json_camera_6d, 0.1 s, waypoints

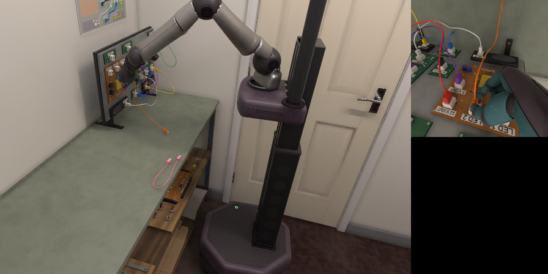R -387 -314 1428, -61 -41 68, -1 86 50, 0, tips 16 37 123, 16 59 126, 7 45 63, -11 43 56, -22 42 50. Base. Camera 1667, 7 -84 -53
{"arm": {"position": [-0.387, -0.314, 1.428], "rotation": [0.796, -0.297, 0.527, -0.011, 0.864, 0.503], "gripper": 0.000, "thumb": [0.016, 0.037, 0.123], "index": [0.016, 0.059, 0.126], "middle": [0.007, 0.045, 0.063], "ring": [-0.011, 0.043, 0.056], "little": [-0.022, 0.042, 0.050]}, "base": [0.000, 0.000, 0.000]}

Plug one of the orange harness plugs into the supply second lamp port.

{"arm": {"position": [-0.392, -0.317, 1.429], "rotation": [0.794, -0.298, 0.531, -0.013, 0.863, 0.505], "gripper": 0.001, "thumb": [0.017, 0.061, 0.113], "index": [0.021, 0.031, 0.113], "middle": [0.007, 0.045, 0.063], "ring": [-0.011, 0.043, 0.055], "little": [-0.022, 0.042, 0.051]}, "base": [0.000, 0.000, 0.000]}
